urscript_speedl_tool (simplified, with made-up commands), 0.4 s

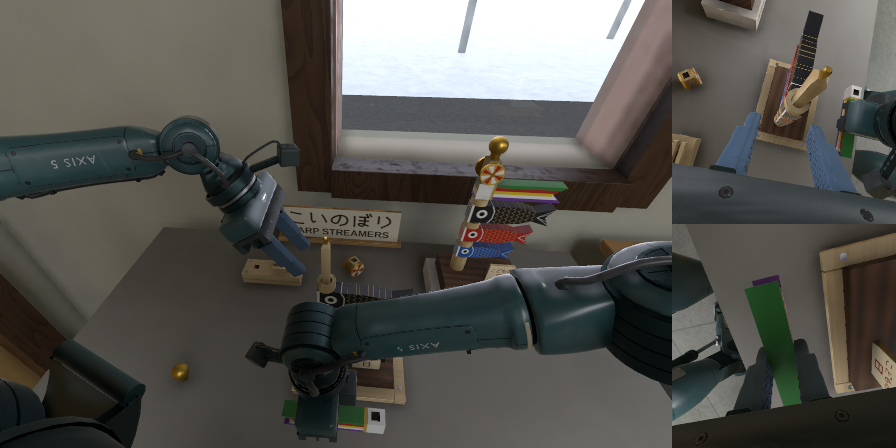R -13 514 183, 6 100 0, 9 0 100, 21. L -57 335 338, 54 84 -3, -5 -1 -100, 45. Base. Camera 595, 0 63 78, 100 0 0

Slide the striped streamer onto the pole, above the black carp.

right: speedl(in_tool([-0.133, 0.028, -0.212, 0.08, 0.00, 1.32]), a=5)
right: rq_move(255)
left: speedl(in_tool([-0.161, -0.188, 0.015, 0.30, -0.31, -0.51]), a=5)
left: rq_move(151)
set_base([0.000, 0.000, 0.000])
